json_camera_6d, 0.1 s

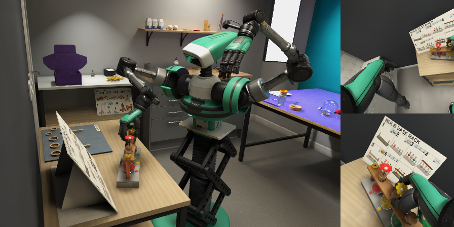R -177 114 1212, 1 99 15, -82 10 -57, 18, tips 15 30 124, 24 63 125, 6 62 125, -10 43 56, -22 42 51. L 221 -151 1010, -6 95 32, 64 -21 74, 96, tips 15 12 123, 21 -106 124, 4 -106 125, -13 -107 122, -28 -104 102. Base. Camera 656, 5 -95 -32
{"right": {"position": [-0.177, 0.114, 1.212], "rotation": [0.574, 0.117, -0.811, -0.819, 0.096, -0.566], "gripper": 0.018, "thumb": [0.015, 0.030, 0.124], "index": [0.024, 0.063, 0.125], "middle": [0.006, 0.062, 0.125], "ring": [-0.010, 0.043, 0.056], "little": [-0.022, 0.042, 0.051]}, "left": {"position": [0.221, -0.151, 1.010], "rotation": [-0.767, -0.247, 0.592, 0.639, -0.213, 0.739], "gripper": 0.096, "thumb": [0.015, 0.012, 0.123], "index": [0.021, -0.106, 0.124], "middle": [0.004, -0.106, 0.125], "ring": [-0.013, -0.107, 0.122], "little": [-0.028, -0.104, 0.102]}, "base": [0.000, 0.000, 0.000]}

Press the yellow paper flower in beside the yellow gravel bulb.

{"right": {"position": [-0.177, 0.118, 1.214], "rotation": [0.573, 0.121, -0.811, -0.820, 0.102, -0.564], "gripper": 0.003, "thumb": [0.015, 0.036, 0.122], "index": [0.023, 0.060, 0.124], "middle": [0.006, 0.059, 0.124], "ring": [-0.010, 0.043, 0.056], "little": [-0.021, 0.042, 0.051]}, "left": {"position": [0.220, -0.151, 1.010], "rotation": [-0.767, -0.247, 0.592, 0.639, -0.214, 0.739], "gripper": 0.096, "thumb": [0.015, 0.012, 0.123], "index": [0.021, -0.106, 0.124], "middle": [0.004, -0.106, 0.125], "ring": [-0.013, -0.107, 0.122], "little": [-0.028, -0.104, 0.102]}, "base": [0.000, 0.000, 0.000]}
